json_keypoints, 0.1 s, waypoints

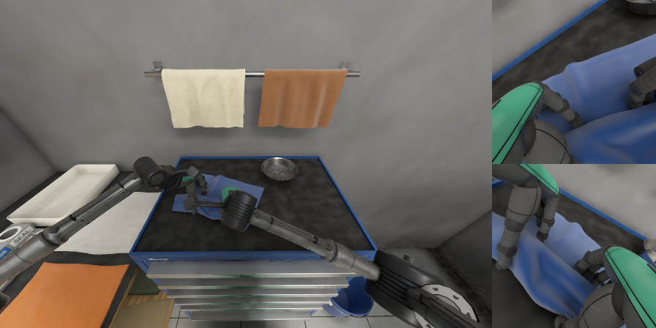R 429 69 132, 11 22 -97, 99 1 12, 55, tips 15 15 124, 21 85 125, 4 85 125, -13 80 122, -27 82 109. L 488 158 129, -9 -21 -97, -98 18 5, 77, tips 15 12 123, 21 -54 125, 5 -105 125, -12 -105 122, -28 -104 102. Base. Head 0 36. Camera 100 0 579, 79 0 -61, 0 -100 0
{"right": {"points": [414.9, 42.6, 248.5, 391.4, 68.3, 127.7, 465.7, 68.8, 136.5], "thumb": [15.4, 14.9, 124.3], "index": [20.9, 84.5, 125.4], "middle": [4.0, 85.0, 125.3], "ring": [-12.6, 80.0, 121.8], "little": [-27.1, 81.9, 109.0]}, "left": {"points": [498.4, 183.4, 246.0, 440.5, 166.5, 131.5, 535.6, 149.1, 126.9], "thumb": [14.8, 12.5, 122.8], "index": [20.9, -54.1, 125.1], "middle": [4.6, -104.6, 125.3], "ring": [-12.4, -105.3, 121.6], "little": [-27.7, -104.1, 102.2]}, "base": [0.0, 0.0, 0.000], "head": [-0.001, 0.629]}

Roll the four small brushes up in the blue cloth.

{"right": {"points": [414.7, 42.7, 248.2, 391.5, 68.3, 127.5, 464.9, 68.8, 136.2], "index": [20.9, 84.2, 125.4], "middle": [4.0, 84.8, 125.2], "ring": [-12.6, 79.4, 121.8], "little": [-27.1, 81.6, 109.0]}, "left": {"points": [499.6, 183.2, 242.9, 440.4, 166.4, 129.1, 535.1, 149.0, 123.3], "thumb": [14.7, 12.3, 123.1], "index": [21.0, -53.8, 125.0], "middle": [4.7, -103.2, 125.4], "ring": [-12.8, -105.7, 121.8], "little": [-27.8, -104.8, 101.8]}, "base": [0.1, 0.0, 0.000], "head": [-0.003, 0.629]}
